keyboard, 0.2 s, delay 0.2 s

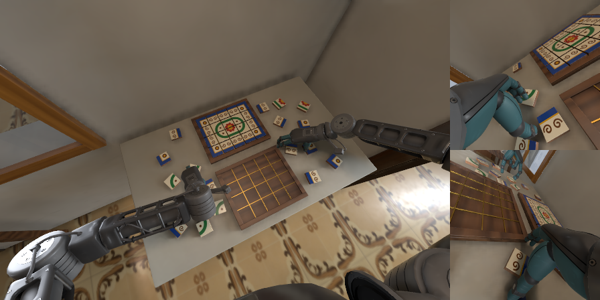R 300 709 317, -4 100 1, -98 -4 20, 96, tips 15 -12 123, 25 108 123, 6 106 125, -10 40 66. L -104 677 155, -1 100 1, 49 2 -87, 57, tips 15 -11 124, 24 -83 125, 6 -83 125, -10 -41 66. Base. Head -19 67. Camera 733, 0 92 39, 100 0 0

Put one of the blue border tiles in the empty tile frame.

L> d10 f7 s2
